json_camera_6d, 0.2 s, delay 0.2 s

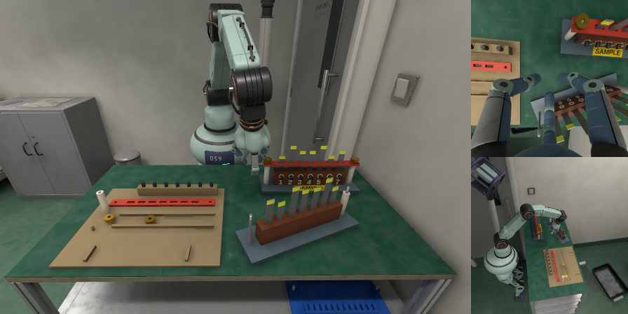R 50 18 643, 7 66 75, 91 27 -32, 33, tips 0 -24 146, 21 12 146, -21 12 146. Base. Camera 493, 0 -88 -47
{"arm": {"position": [0.050, 0.018, 0.643], "rotation": [0.409, -0.701, 0.584, 0.910, 0.267, -0.316], "gripper": 0.033, "thumb": [0.000, -0.024, 0.146], "index": [0.021, 0.012, 0.146], "middle": [-0.021, 0.012, 0.146]}, "base": [0.000, 0.000, 0.000]}

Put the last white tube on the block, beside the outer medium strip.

{"arm": {"position": [-0.053, 0.031, 0.637], "rotation": [0.309, -0.706, 0.637, 0.950, 0.192, -0.248], "gripper": 0.032, "thumb": [0.000, -0.025, 0.146], "index": [0.021, 0.012, 0.146], "middle": [-0.021, 0.012, 0.146]}, "base": [0.000, 0.000, 0.000]}
